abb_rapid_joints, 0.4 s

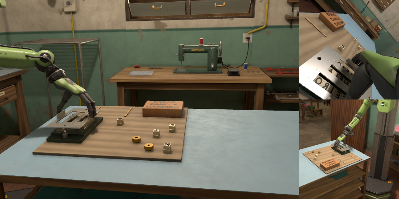R joints -14 29 95 -51 35, 392 -395 74, -5 -15 -99, 92 -39 1, 96, tips 16 -23 117, 21 113 120, 4 111 123, -12 111 120. Torso joints 914. Base. Camera 403 -1440 407, 24 93 -27, 97 -26 -3
MoveAbsJ [-14.4,29.4,95.0,-51.4,35.1], vmax, fine, tool0;
g_MoveTo 96.0;
Set_thumb [15.7,-23.2,117.3];
Set_index [21.0,112.9,119.8];
Set_middle [4.4,111.3,123.0];
Set_ring [-12.3,111.0,119.7];
Set_torso [913.5];
Set_base [0.0,0.0,0.0];

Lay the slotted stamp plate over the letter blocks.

MoveAbsJ [-14.5,29.2,94.4,-50.7,34.8], vmax, fine, tool0;
Set_thumb [11.5,-13.1,120.3];
Set_index [20.8,101.6,123.7];
Set_middle [5.3,101.6,124.8];
Set_ring [-11.6,105.8,121.6];
